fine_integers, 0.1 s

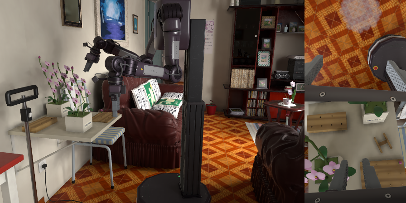R 589 -172 373, 48 -15 -86, -28 -96 1, 24. L 342 439 253, 0 0 -100, 0 -100 0, 110. Base. Camera 246 1493 542, -6 -97 -23, -100 6 0
58859,-17193,37337,29293,-4184,7891,2445,34187,43892,25277,31400,0,-31,11000,0,0,0

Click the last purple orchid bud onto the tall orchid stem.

56853,-20517,33476,29289,-4179,7840,2445,34203,43926,25264,31400,1,-21,11000,-2,5,0
